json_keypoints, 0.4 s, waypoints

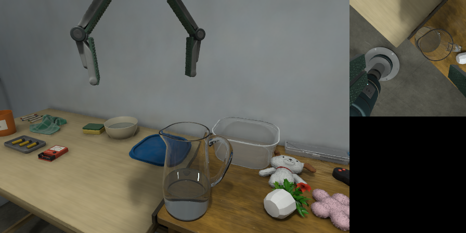R 622 39 1239, 0 0 -100, 69 -73 0, 154. Camera 326 -159 1297, 84 41 -36, 43 -90 -1
{"arm": {"points": [622.2, 38.7, 1359.2, 562.5, 102.5, 1239.5, 681.7, -24.2, 1239.0]}}

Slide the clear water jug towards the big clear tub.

{"arm": {"points": [639.9, 29.4, 1361.0, 565.8, 72.1, 1241.0, 714.2, -13.1, 1241.1]}}
